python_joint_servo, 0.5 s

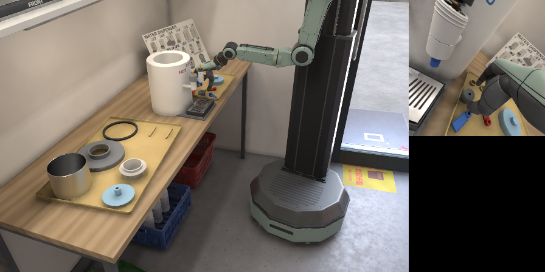R joints 77 2 93 -8 -50 12, 197 -536 859, 2 -14 -99, 6 -99 14, 33, tips 19 20 148, 19 92 150, 8 53 89, -13 49 80. Torso joints 772. Base. Camera 1676 371 1683, -71 -44 -55, -50 86 -4
arm.servo_j([1.348, 0.032, 1.615, -0.143, -0.871, 0.212])
arm.gripper.move(0.033)
arm.move_thumb(0.019, 0.020, 0.148)
arm.move_index(0.019, 0.092, 0.150)
arm.move_middle(0.008, 0.053, 0.089)
arm.move_ring(-0.013, 0.049, 0.080)
torso.move(0.772)
base.move(0.000, 0.000, 0.000)

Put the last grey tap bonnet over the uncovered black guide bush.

arm.servo_j([1.299, 0.045, 1.518, -0.269, -0.812, 0.384])
arm.move_index(0.020, 0.092, 0.150)
arm.move_ring(-0.013, 0.049, 0.079)
